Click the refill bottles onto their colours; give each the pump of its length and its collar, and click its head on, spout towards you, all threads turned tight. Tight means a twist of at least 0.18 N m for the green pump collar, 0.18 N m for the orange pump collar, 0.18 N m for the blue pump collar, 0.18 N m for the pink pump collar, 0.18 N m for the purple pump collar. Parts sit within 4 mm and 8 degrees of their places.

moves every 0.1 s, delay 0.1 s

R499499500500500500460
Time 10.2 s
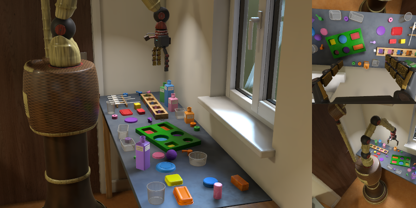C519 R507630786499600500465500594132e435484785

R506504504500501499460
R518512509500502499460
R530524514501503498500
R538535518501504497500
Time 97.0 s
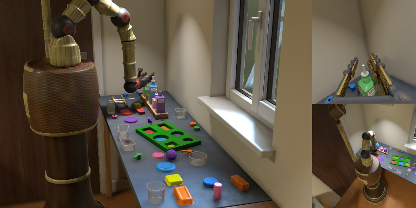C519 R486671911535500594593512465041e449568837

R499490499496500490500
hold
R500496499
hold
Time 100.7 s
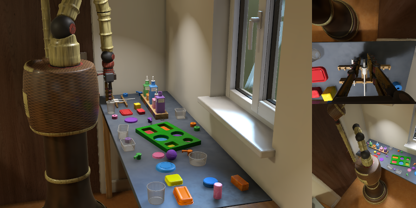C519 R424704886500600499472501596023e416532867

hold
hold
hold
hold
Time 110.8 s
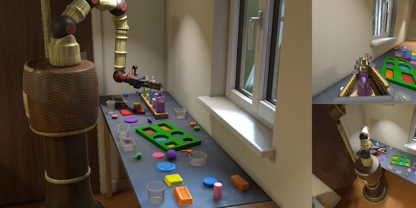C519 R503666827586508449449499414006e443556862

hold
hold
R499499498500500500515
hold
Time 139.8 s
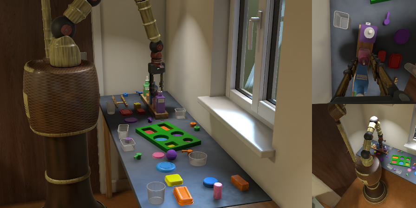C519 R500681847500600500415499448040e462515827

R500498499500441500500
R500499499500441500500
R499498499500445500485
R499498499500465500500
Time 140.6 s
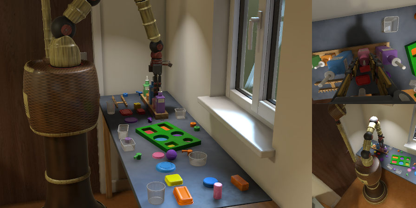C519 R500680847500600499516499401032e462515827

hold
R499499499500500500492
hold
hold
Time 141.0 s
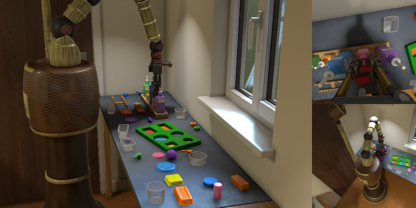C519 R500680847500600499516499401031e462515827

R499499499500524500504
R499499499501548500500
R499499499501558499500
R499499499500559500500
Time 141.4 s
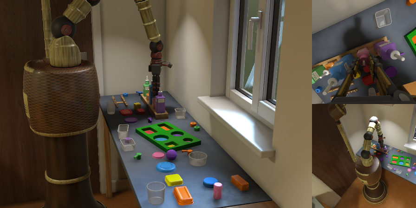C519 R500681847500600499482499402031e462515827

R499499499500559500500
R499499499501559500500
R499499499501559499500
R499499500500559499500
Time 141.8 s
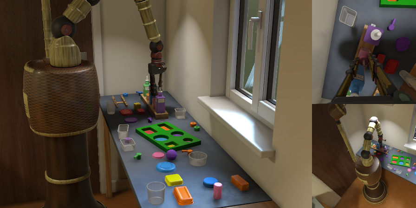C519 R500681846499600499413499450031e462516827

R499499500500559500500
R499499500501559500500
R499499500501560499500
R500499500501559499500
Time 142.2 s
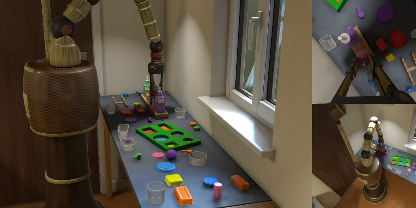C519 R500681846499600499406500534031e461516827

R500499500501559499500
R500499500500559499500
R500499500500559500500
R500499500501559499500
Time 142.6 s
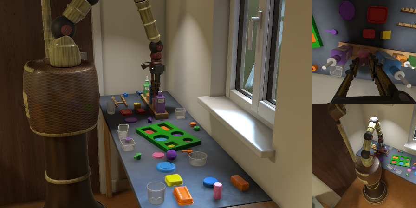C519 R500681846500600499466501594031e461516827

R500499500500559499500
R500499500500559500500
R500499499501559500500
R500499499500560499500
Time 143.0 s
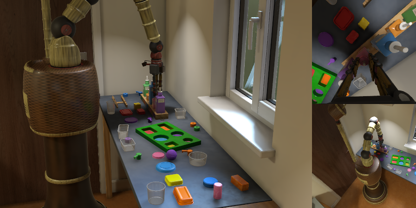C519 R500681847499600499550501587031e461516827

R500499499500560499500
R500499499500559500500
R500499499501559500500
R500499499500559499500
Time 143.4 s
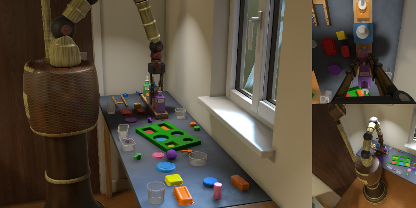C519 R500681847499600499599501517031e461516827

R500499499500559499500
R500499499500555499510
R500499499500535499509
R499499499500513499500
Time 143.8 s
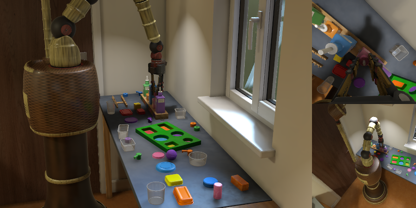C519 R500681847499600499578500437031e461517826

hold
R499498499
hold
Re508502502
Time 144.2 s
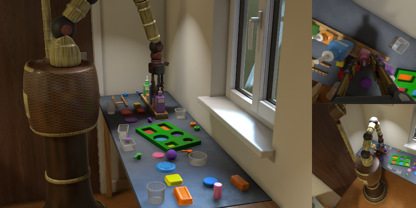C519 R500681847500600499570500428040e461517826

hold
hold
hold
hold
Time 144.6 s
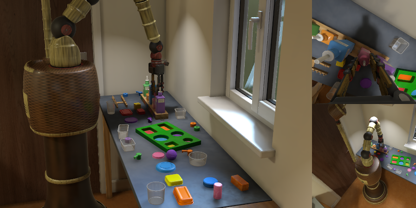C519 R500681847500600499570499429040e461516827

R499498498500476500500
R499498498500452500500
R499499499500442500500
R500499499500441500500
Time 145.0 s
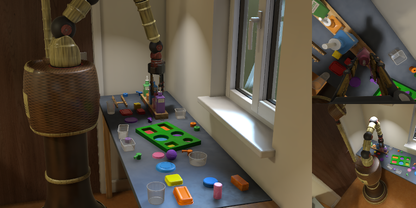C519 R500681847500600499594500466040e461516827

R500498499500441500500
R500498499500441500500
R499498499500441500500
R499498499500442500500
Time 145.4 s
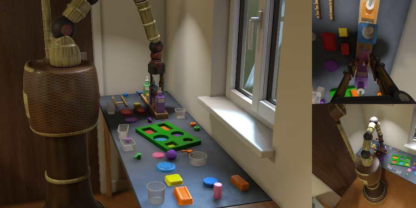C519 R500681847500600500586500550040e461516827

R499498499500442500500
R499499498499441500500
R499499498499441500500
R499499499500441500500
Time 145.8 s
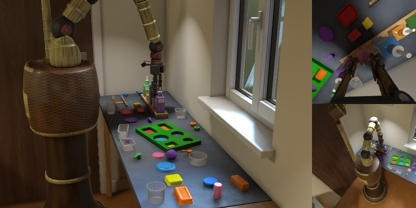C519 R500681847500600499518501598040e461516826

R500498499500441500500
R500498499500442500500
R499498499500442500500
R499499498500441500500
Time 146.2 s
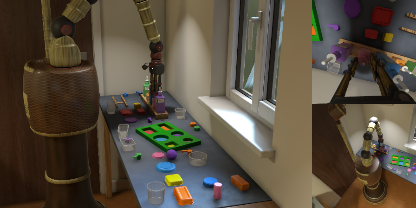C519 R500681847500600500437500577040e461516826

R499498498500441500500
R499498499499441500500
R500498499500441500500
R500499499500442500500
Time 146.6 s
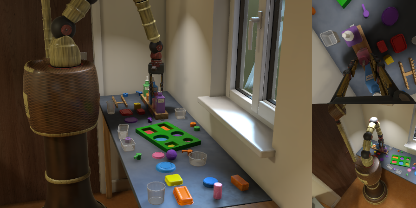C519 R500681847500600499400500501040e461516826

R500499499500442500500
R499498499500441500500
R499498499500441500500
R499498499500441500500
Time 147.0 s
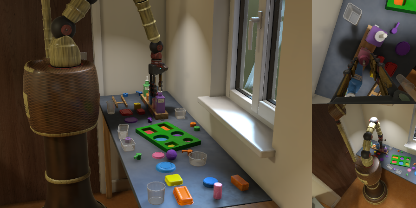C519 R500681847499600499434499424040e461517826

R499498499500441500500
R500498499500445500486
R499498499500466500500
R499498499500488500500
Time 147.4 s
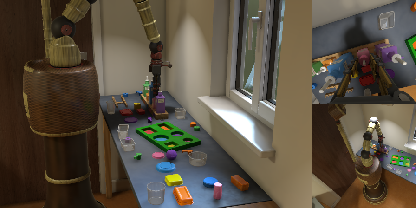C519 R500681847500600499509499400040e460517826

Re510499503
hold
hold
hold
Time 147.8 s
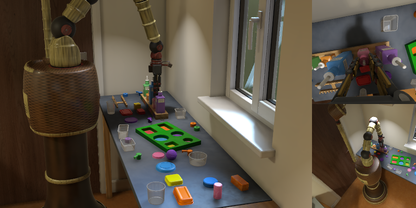C519 R500681847500600499513499401032e461516827

hold
R500499499501500500493
hold
hold
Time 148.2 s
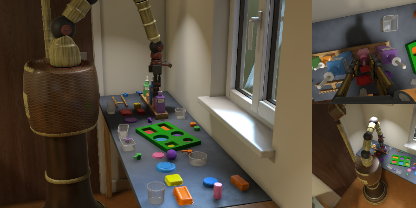C519 R500681847499600499513499401031e461516826

hold
hold
hold
R499499499500524499500
R499499499500548499500
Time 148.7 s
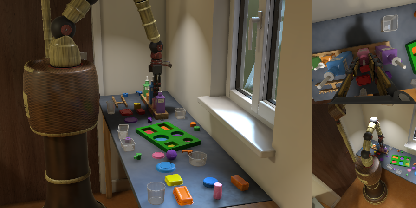C519 R500681847499600499513500401031e461517826

R500499499501558500500
R500499499501558500500
R499499499500559500500
R499499499500559500500
